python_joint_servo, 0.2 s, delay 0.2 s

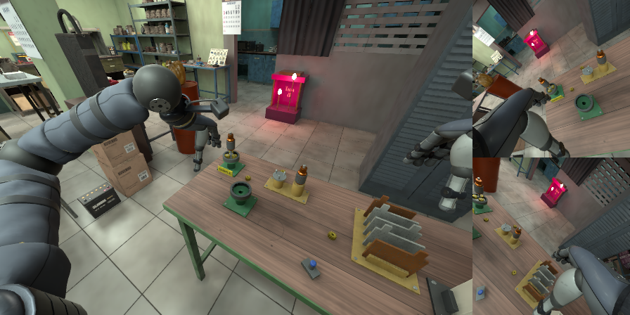R joints 116 56 -75 121 88 -98 64, 450 -206 339, 0 0 -100, 100 0 0, 96, tips 15 -12 123, 21 106 124, 4 106 125, -13 107 122, -28 104 102. L joints 94 61 -63 125 76 -97 59, 468 235 272, 0 0 -100, -100 0 0, 96, tips 15 12 123, 21 -106 124, 4 -106 125, -13 -107 122, -28 -104 102. Torso joints 594. Camera 132 30 541, 76 28 -59, 34 -94 0
right.servo_j([2.027, 0.978, -1.313, 2.105, 1.531, -1.710, 1.113])
right.gripper.move(0.096)
right.move_thumb(0.015, -0.012, 0.123)
right.move_index(0.021, 0.106, 0.124)
right.move_middle(0.004, 0.106, 0.125)
right.move_ring(-0.013, 0.107, 0.122)
right.move_little(-0.028, 0.104, 0.102)
left.servo_j([1.645, 1.066, -1.097, 2.181, 1.331, -1.691, 1.037])
left.gripper.move(0.096)
left.move_thumb(0.015, 0.012, 0.123)
left.move_index(0.021, -0.106, 0.124)
left.move_middle(0.004, -0.106, 0.125)
left.move_ring(-0.013, -0.107, 0.122)
left.move_little(-0.028, -0.104, 0.102)
torso.move(0.594)

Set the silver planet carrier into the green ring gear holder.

right.servo_j([2.026, 0.983, -1.313, 2.106, 1.531, -1.708, 1.109])
left.servo_j([1.646, 1.061, -1.098, 2.181, 1.330, -1.693, 1.040])
